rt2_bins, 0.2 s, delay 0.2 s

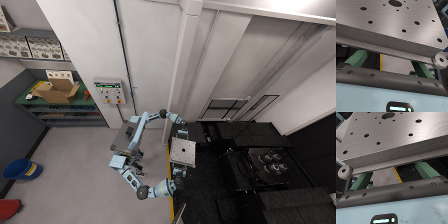R 573 -146 1300, 3 86 -51, 100 -4 -1, 110. L 572 99 1298, 4 -86 -51, -100 -4 -1, 110. Base. Camera 385 -477 2476, -2 63 -78, 98 17 11

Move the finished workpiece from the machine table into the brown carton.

0 128 128 128 128 128 128 0 128 128 128 128 128 128 0 86 128 128
